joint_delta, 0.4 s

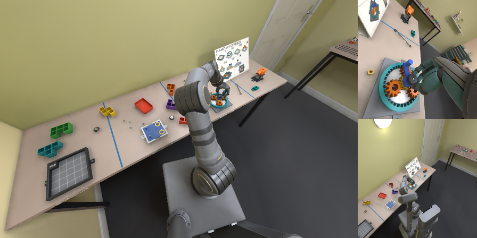R joints -24 40 -56 90 -5 58 82, 475 -227 66, 0 0 -100, -21 -98 0, 12, tips 5 28 102, 20 55 105, 1 50 103. Torso joints 343. Base. Camera 9 143 586, 55 -13 -82, -23 -97 0

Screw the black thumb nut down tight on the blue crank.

R542565502402548621586489t521533480i496478490m502490495 B500500500
